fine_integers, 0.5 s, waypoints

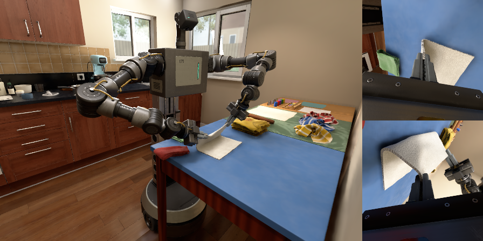R 417 -152 928, 16 92 -37, -57 39 72, 3. L 396 69 933, -44 -14 -88, 89 5 -45, 3. Base. Camera 905 -738 1266, -71 62 -33, 66 75 2
41686,-15205,92755,-5767,21969,14098,281,39579,6892,93308,-19237,-20887,6139,271,0,0,0

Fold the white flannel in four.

44212,-14863,91466,-2504,23927,14413,8,42194,7310,91922,-18269,-19993,7472,50,3,-1,5
